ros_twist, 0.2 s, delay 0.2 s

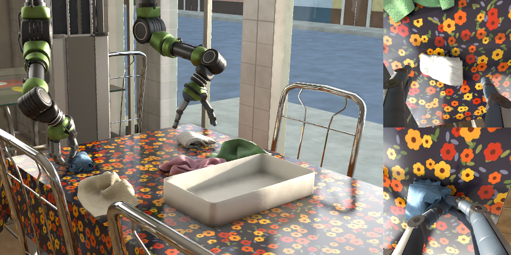R 420 -266 810, -3 15 -99, 20 -97 -15, 0, tips 0 -4 146, 12 6 147, -12 8 146. L 405 235 868, 1 0 -100, -24 -97 -1, 126, tips 0 75 146, 12 -74 147, -12 -74 147. Base. Camera 2038 -905 1391, -79 55 -26, 56 83 2

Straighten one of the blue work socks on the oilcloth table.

right_twist: {linear: {x: 0.003, y: -0.010, z: -0.001}, angular: {x: 0.00, y: 0.00, z: 0.00}}
right_gripper: {position: 0.000}
right_thumb: {thumb_x: 0.000, thumb_y: -0.120, thumb_z: 0.071}
right_index: {index_x: 0.000, index_y: 0.111, index_z: 0.054}
right_middle: {middle_x: 0.000, middle_y: 0.109, middle_z: 0.051}
left_twist: {linear: {x: 0.000, y: 0.000, z: 0.000}, angular: {x: 0.00, y: 0.00, z: 0.00}}
left_gripper: {position: 0.126}
left_thumb: {thumb_x: 0.000, thumb_y: 0.000, thumb_z: 0.000}
left_index: {index_x: 0.000, index_y: 0.000, index_z: 0.000}
left_middle: {middle_x: 0.000, middle_y: 0.000, middle_z: 0.000}
cmd_vel: {linear: {x: 0.000, y: 0.000}, angular: {z: 0.00}}
